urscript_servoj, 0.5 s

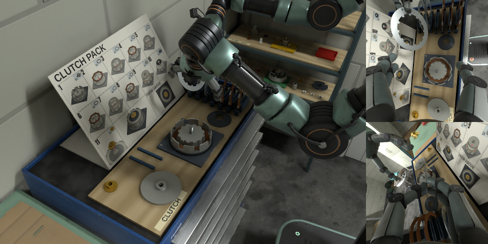R joints 41 -5 54 56 -89 46, 625 17 193, 2 87 -49, 76 -33 -56, 0, tips 0 -7 144, 12 6 146, -12 6 146. L joints 26 7 97 38 -105 5, 573 163 205, 21 -49 -85, -95 8 -29, 120, tips 0 69 146, 12 -68 146, -12 -68 146. Torso joints 943. Base. Camera 302 886 757, 29 -69 -67, -92 -40 1
servoj([0.7116, -0.0946, 0.9500, 0.9833, -1.5493, 0.8057]) # right
rq_move(255) # right
set_thumb([0.000, -0.007, 0.144]) # right
set_index([0.012, 0.006, 0.146]) # right
set_middle([-0.012, 0.006, 0.146]) # right
servoj([0.4565, 0.1239, 1.6847, 0.6581, -1.8402, 0.0788]) # left
rq_move(12) # left
set_thumb([0.000, 0.069, 0.146]) # left
set_index([0.012, -0.068, 0.146]) # left
set_middle([-0.012, -0.068, 0.146]) # left
set_torso([0.943])
set_base([0.000, 0.000, 0.0000])

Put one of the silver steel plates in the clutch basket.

servoj([0.7900, -0.1636, 0.8376, 0.8932, -1.6373, 1.3324]) # right
set_thumb([0.000, 0.011, 0.135]) # right
set_index([0.012, -0.009, 0.138]) # right
set_middle([-0.012, -0.008, 0.139]) # right
servoj([0.4679, 0.0407, 1.6746, 0.5772, -1.8449, 0.0745]) # left
rq_move(13) # left
set_thumb([0.000, 0.070, 0.145]) # left
